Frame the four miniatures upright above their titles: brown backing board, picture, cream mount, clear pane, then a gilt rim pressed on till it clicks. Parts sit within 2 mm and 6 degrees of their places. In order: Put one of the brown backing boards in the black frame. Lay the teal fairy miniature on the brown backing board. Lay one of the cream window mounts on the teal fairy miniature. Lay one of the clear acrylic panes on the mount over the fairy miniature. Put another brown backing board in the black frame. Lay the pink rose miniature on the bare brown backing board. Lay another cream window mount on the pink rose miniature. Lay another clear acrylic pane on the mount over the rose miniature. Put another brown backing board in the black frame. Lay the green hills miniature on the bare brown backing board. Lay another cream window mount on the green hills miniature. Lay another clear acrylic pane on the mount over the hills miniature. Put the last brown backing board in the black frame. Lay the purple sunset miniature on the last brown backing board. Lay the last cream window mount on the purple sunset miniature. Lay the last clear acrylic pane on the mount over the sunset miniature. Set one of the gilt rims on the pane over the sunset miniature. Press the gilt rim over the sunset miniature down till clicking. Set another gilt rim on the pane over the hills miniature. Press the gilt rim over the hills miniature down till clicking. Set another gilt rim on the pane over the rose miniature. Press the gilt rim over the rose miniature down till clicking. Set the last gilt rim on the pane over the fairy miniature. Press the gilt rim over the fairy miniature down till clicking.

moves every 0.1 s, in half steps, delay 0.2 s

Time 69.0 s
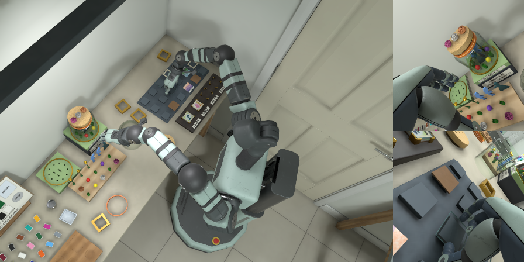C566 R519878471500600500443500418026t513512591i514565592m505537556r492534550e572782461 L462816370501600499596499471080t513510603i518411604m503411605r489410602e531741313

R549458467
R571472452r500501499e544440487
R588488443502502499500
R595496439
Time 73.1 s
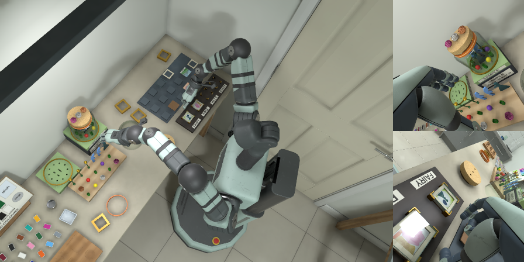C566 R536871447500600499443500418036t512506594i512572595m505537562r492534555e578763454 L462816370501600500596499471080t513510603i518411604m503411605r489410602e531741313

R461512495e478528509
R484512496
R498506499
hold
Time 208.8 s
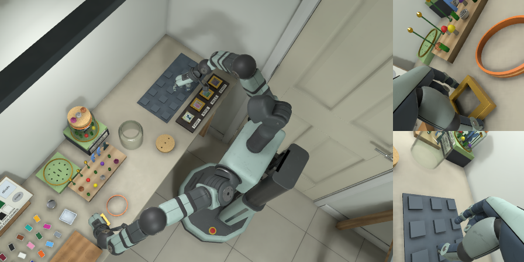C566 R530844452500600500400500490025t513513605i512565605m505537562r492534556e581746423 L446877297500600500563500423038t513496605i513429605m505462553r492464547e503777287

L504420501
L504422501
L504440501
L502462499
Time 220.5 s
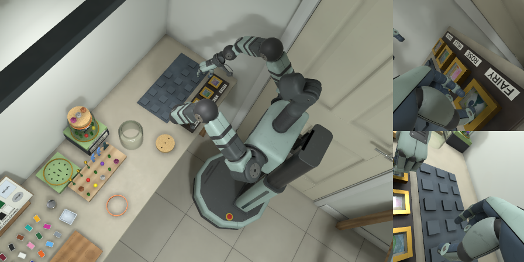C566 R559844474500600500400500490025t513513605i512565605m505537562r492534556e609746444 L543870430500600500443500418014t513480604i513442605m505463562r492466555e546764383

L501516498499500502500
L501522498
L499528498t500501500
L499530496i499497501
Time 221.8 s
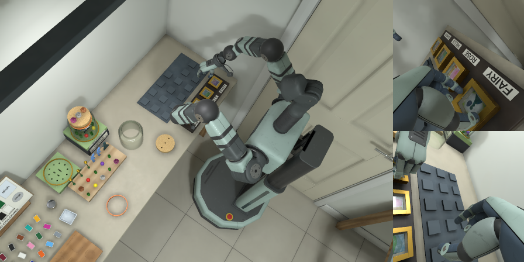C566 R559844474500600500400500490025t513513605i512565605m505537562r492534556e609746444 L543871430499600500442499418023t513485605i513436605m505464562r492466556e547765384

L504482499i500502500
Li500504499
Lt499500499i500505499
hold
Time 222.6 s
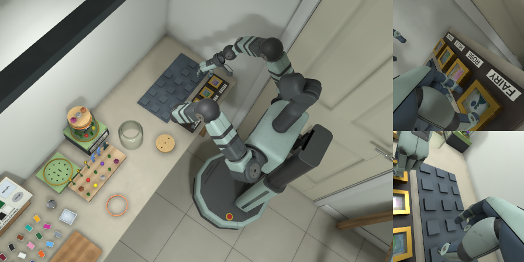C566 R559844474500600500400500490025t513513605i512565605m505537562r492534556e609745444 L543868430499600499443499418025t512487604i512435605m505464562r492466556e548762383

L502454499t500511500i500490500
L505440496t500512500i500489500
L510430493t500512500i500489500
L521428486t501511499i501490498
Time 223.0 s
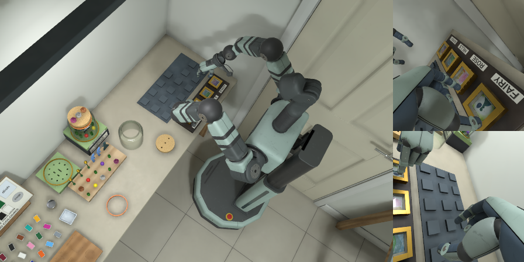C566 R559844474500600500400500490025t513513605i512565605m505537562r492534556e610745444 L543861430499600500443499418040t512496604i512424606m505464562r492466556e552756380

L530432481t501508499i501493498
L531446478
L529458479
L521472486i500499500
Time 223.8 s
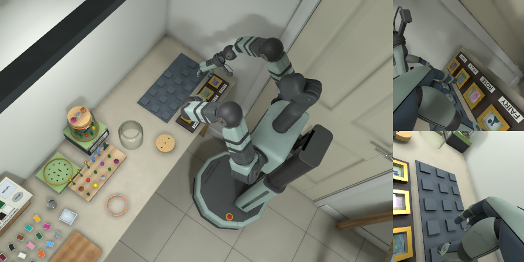C566 R559844474500600500400500490025t513513605i512565605m505537562r492534556e609746444 L551841424499600500443499418060t513510603i513411604m505464562r492466556e563742370

hold
hold
hold
L502500499
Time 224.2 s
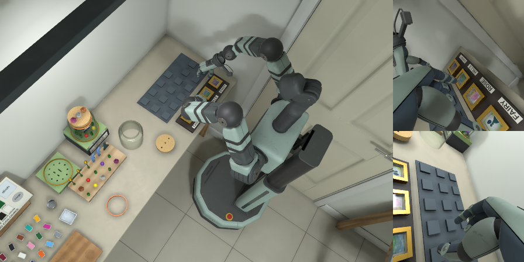C566 R559844474500600500400500490025t513513605i512565605m505537562r492534556e609746444 L551841424499600500443499418060t513510603i513411604m505464562r492466556e563742370

hold
hold
hold
hold
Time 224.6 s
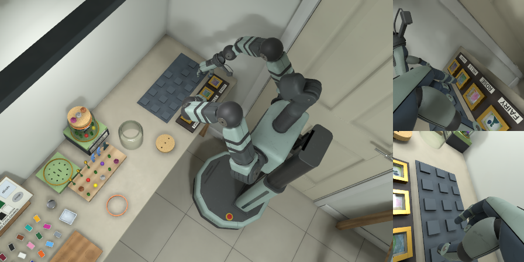C566 R559844474500600500400500490025t513513605i512565605m505537562r492534556e609746444 L551841424499600500443499418060t513510603i513411604m505464562r492466556e563742370

done
